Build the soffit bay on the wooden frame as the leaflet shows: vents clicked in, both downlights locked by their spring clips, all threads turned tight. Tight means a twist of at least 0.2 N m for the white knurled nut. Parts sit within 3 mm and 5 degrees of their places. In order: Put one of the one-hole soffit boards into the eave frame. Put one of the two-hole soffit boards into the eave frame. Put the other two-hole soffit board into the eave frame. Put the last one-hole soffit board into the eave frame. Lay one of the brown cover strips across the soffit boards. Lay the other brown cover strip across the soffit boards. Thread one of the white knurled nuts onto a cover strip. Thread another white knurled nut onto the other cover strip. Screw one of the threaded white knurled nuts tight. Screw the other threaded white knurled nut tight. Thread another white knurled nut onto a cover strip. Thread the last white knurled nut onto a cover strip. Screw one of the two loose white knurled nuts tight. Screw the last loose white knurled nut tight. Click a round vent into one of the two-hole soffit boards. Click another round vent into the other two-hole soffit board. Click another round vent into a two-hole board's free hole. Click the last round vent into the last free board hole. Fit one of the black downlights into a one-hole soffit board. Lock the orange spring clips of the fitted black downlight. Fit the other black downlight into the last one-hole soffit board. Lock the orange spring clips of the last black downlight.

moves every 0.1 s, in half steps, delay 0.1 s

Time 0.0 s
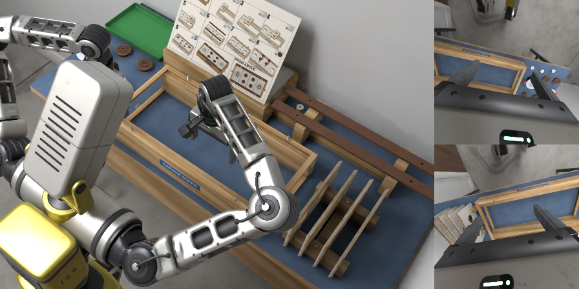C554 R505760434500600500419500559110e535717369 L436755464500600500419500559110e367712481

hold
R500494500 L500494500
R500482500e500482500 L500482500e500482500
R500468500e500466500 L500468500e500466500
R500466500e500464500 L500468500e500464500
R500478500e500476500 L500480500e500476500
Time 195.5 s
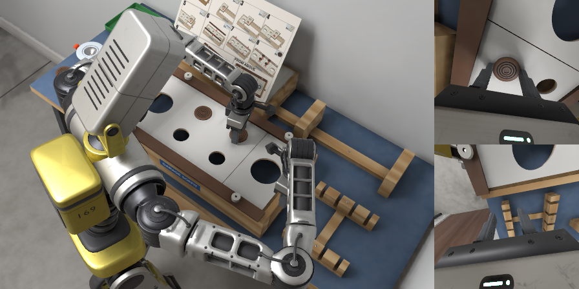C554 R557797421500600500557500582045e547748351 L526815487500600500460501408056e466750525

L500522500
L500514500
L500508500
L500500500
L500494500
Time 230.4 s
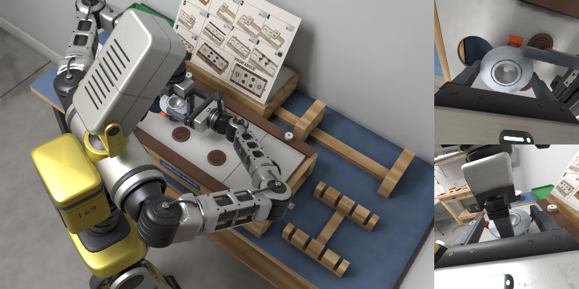C554 R477796506420510559560500580096e541773407 L477805507500600500579500439101e415746544

R502516499498502501500
R502510499
R500510500
R500512500500500500514
R500514500
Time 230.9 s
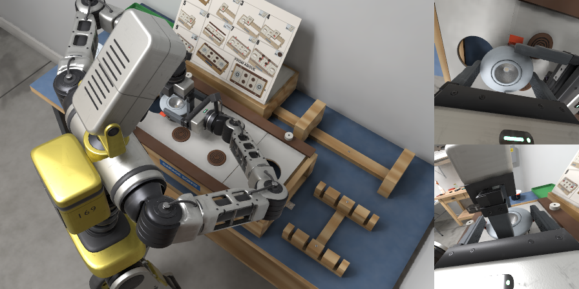C554 R477798507421509560560500580097e540775407 L477805507500600500579500439101e415746544

R500516500
R499516503
R497518503
R492520507
R485524512
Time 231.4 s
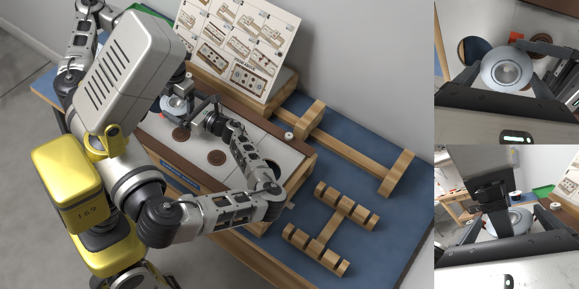C554 R477799507420508560560500580110e540776407 L477805507501600500580500439101e415746544

R481526516
R477528518
R475530518
R488520518
L501500497
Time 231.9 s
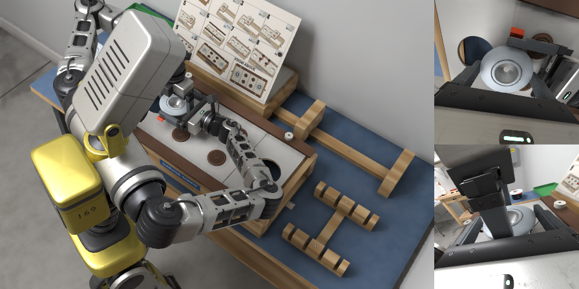C554 R473803509420509559560501580110e537778410 L477805507501600500579500439101e415746544

R500504500 L501496497
L501488497
R501504497 L502480499
L502474499
R504508499 L502470499
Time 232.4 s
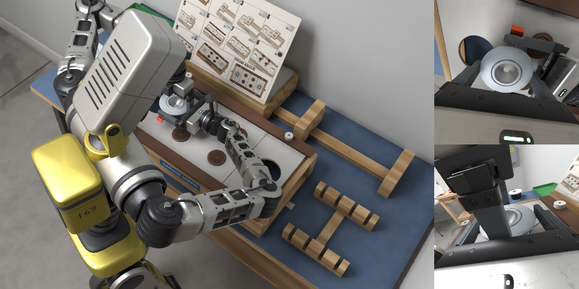C554 R473802509420509560560500580110e538778410 L477804507500600500579500439101e415745544

L502470499
L500472500
R501510497497500497500 L500474500
R501510497495500493500 L500476500
R503514497 L501474502
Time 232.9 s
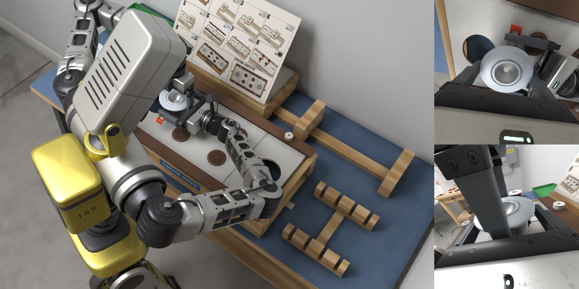C554 R473801509420509560560500580110e538776410 L477798506500600500580500439101e415744544

R504518499495502493500 L501474502
R503520497493502492500 L501476502
R503518497493500492500 L500478500
R503518497493500494500 L500470500
R504518499495500493494 L500472500
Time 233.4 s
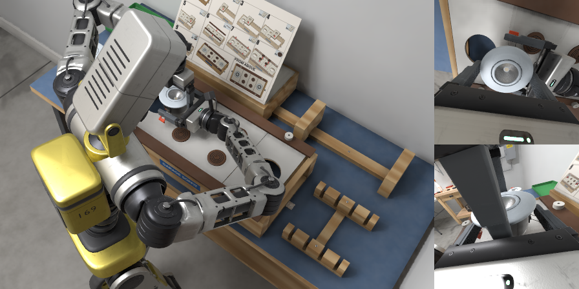C554 R473801509421514560560500580110e539774411 L477795507501600500579499439101e415742544

R504518499 L500482500
L500488500501500502500
L500488500
R503520497496502495490
L500486500
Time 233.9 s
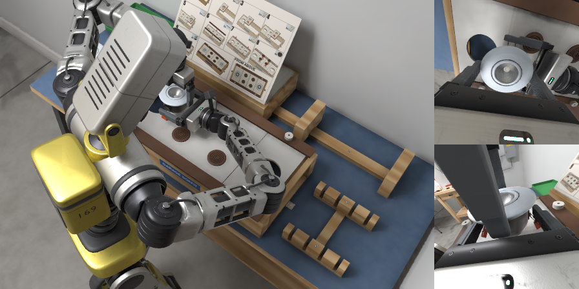C554 R474801509421515559560500580095e539773411 L477793507500600500579500439101e415742544

R503516497496500495492
hold
R502516499497500497490
R501518497497500497490
R503518497497502497490
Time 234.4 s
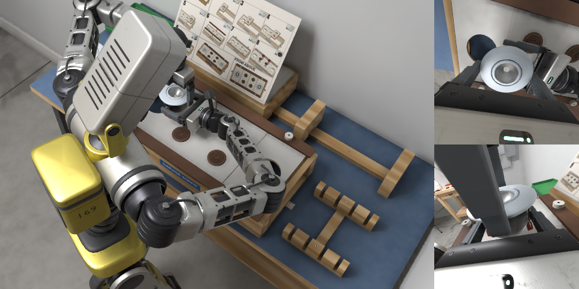C554 R474801509421515559560500580087e539773411 L477793507500600500580500439101e415742544

R503516497497502497490 L499496498
R504516499497500497490 L500498500
hold
hold
hold
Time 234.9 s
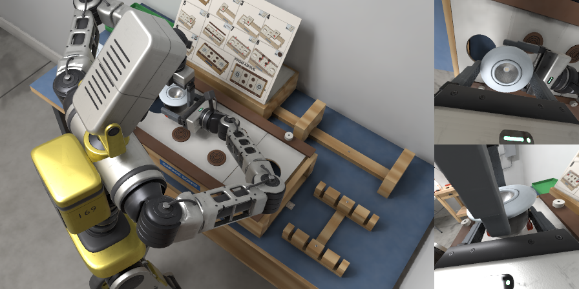C554 R474802509421515559560500580087e539773411 L477793507500600500580500439101e415742544

R488514509496502491500 L483496511499500496500
R474518521494502485500e490470536 L466500524498500490500
R461520532493502481500 L452502536497500486500
R458522536492502480500 L449502539494500485500
R456522536492502480500 L447504540494500485500
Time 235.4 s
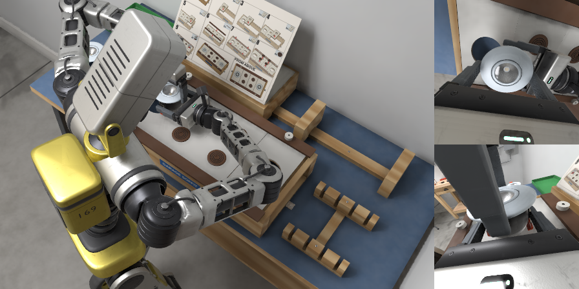C554 R467804515423524559560498580087e535767420 L470795512509600497579491439101e395746541

R460522535492502480500 L449506539496500484500
R470524527493502483500 L460508531497500488500
R482528515496502489500 L475510518498500494500
R496530506 L488514509
R500530500 L494514502
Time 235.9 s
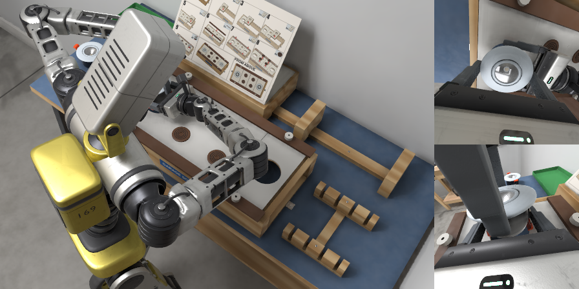C554 R458808522427536558560494580087e528763429 L460799520521598493577479439101e377749534

R496522491499500496500 L491506493
R491514482497500497500 L486498486
R496516489492500501500 L493500492494500507500
R503518497485500506500 L501504502491500510500
R505518502487500505500 L503504507493500509500
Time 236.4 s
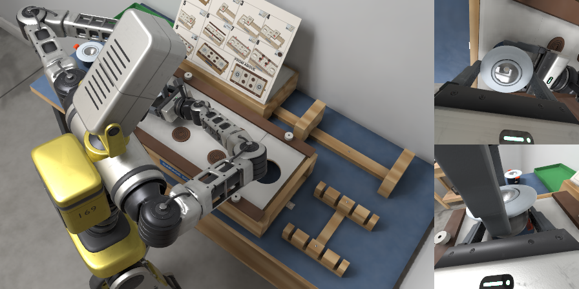C554 R457811520426536557560496580086e528764429 L459801519519598490577479440101e377749534

R508514503 L503502507
R506510500 L501496504
L500494500501500502500
hold
hold
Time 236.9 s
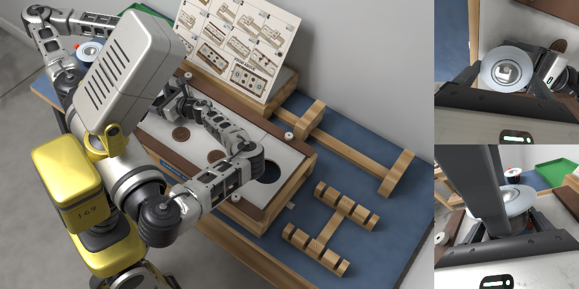C554 R457812521425536556560500580086e527765430 L459802520517598488578479441101e379749535

R500500500500500500500
hold
hold
hold
R500500500500500500500
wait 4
R500500500
hold
hold
hold
R500500500500500500510
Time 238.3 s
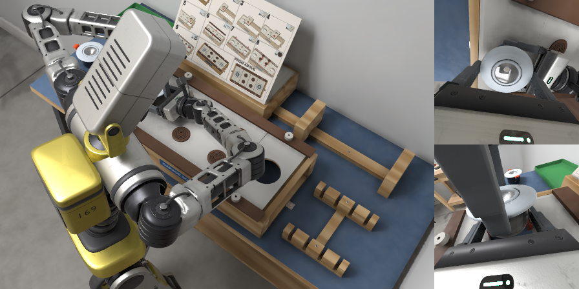C554 R457811521425535556560500580086e527765430 L459802520516598488578480441101e379749535

R500500500500500500509
hold
hold
R501500497499500498515 L500502500
R507502495497500497500 L502510499
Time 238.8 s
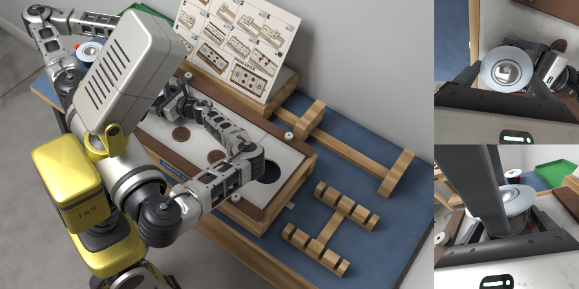C554 R458811521425535556560500580100e527765430 L459802520516598488578480441101e379749535

R509504494 L501516497
R505502496497500499500 L501512497
R506498493
R518488486
R537476473 L503502497503500503500
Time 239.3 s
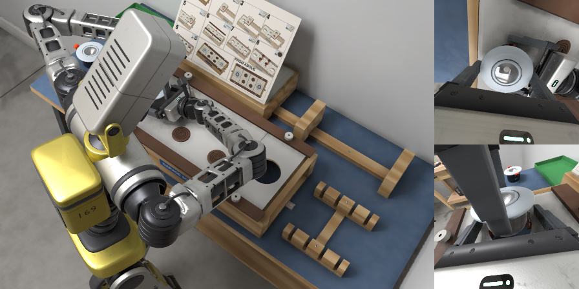C554 R459811520426537556560500580110e530763428 L459804520516598488578480441101e379749535

R555462459 L507508495511500511500
R560460455 L510514492515500518500
R550466463 L512522491516500519500
R533476474 L509528494515500516500
R515488488500500500500 L506528498507500508500
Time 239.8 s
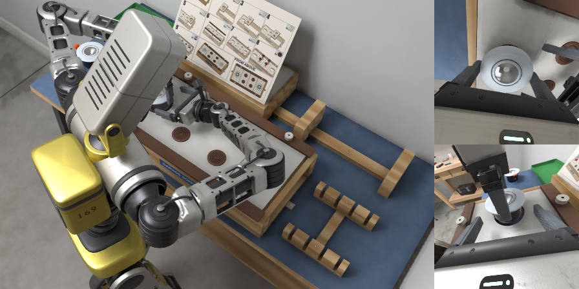C554 R473803510426537556560500580110e540755417 L462809518503600500580498439101e393750541

L502522499
L502508499
L499506498
hold
L500496500
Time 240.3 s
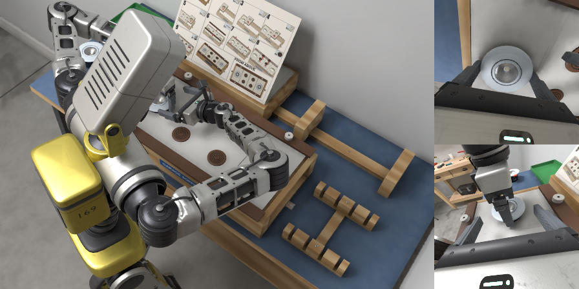C554 R474802509426538556560500580110e540755416 L462814518501600502580501440101e394751541

hold
hold
R516498487501500502500 L500506500500500500510
R535494474503500503500 L500504500
R557490458504500505500 L499500498
R571486446504500505500e533500429 L500494500
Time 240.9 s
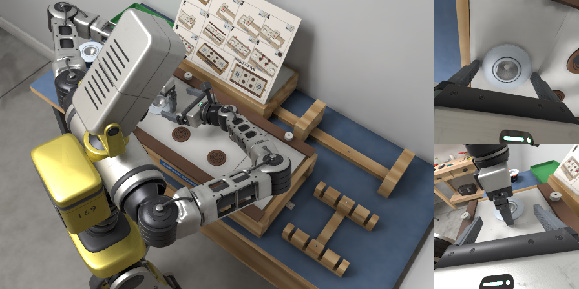C554 R479801505425535556560500580110e544756409 L462815518501600502580500440110e394751541

R579484439505500507500e531494421 L500480500
R581484438505500507500e525500421 L496466501500502500500
R581484438505498507500e520504424 L481462516500510500500
R581484438505498507500e514504426 L466468535500518500500
R582484440505500507500e510500432 L449482552500528500500
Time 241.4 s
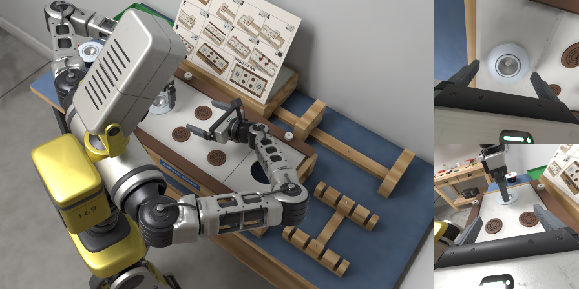C554 R500797489424529558560500580110e550756388 L459808520501600502576500436110e388749539

R582484440505500507500 L438494561500534500500
R581486438505500507500 L433502565500536500500
R581486438505498507500 L434502567501536502500
R581484438505498507500 L434502567501538502500
R582484440505500507500e498496462 L434504567499538503500
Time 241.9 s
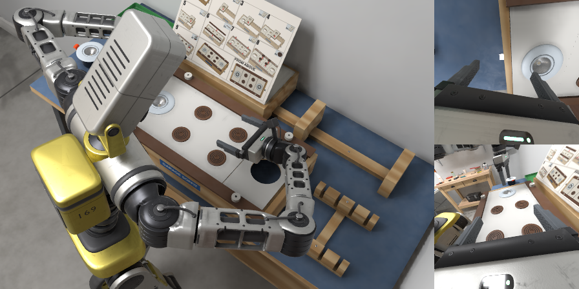C554 R523792472422521559560500580110e551756372 L443806537501600501553500415110e369749528

R582484440505500507500e497494471 L436506566500538500500
R582484440506500509500e498500479 L436508566500538500500e465502471
R579486439505500507500 L434510567501536502500e473506474
R576486442505500507500 L435514564501536502500e479504480
R562486454504498505500 L435516564501538502500e483498485
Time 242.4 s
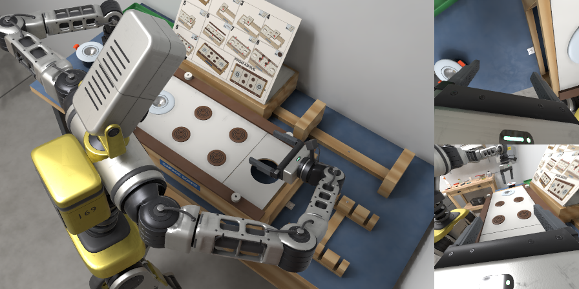C554 R545788455421514560561500580110e550756366 L425809555501600500521500402110e360749520

R543492468503498503500 L436518566501538502500e490498491
R520496486501500502500 L436518566500538500500e494500496
L435518564500536500500e497500499
R501500502 L436518566503536501500e501500504
L437520563501538502500e508502510
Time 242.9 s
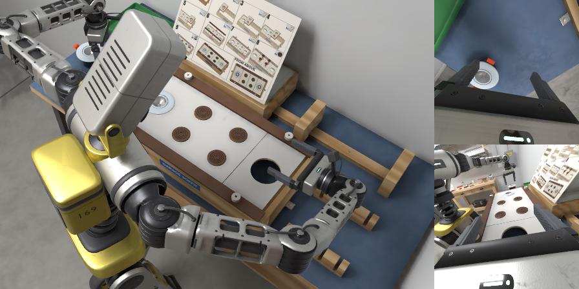C554 R552787449421511560560500580110e550756366 L407813573501600500487500401110e360749519

L442522559501536502500e510502513
L448524553503530501500e512502515
L467526532502518499500
L488524513500508500500
L497516503
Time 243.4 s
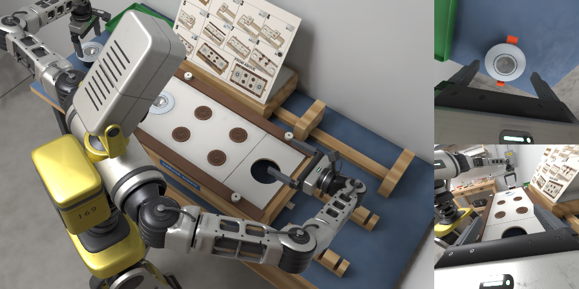C554 R553787450421511560560500580110e550757366 L394820585501600500462500407110e363749523

L501510502
hold
L500502500
hold
hold
L500502500
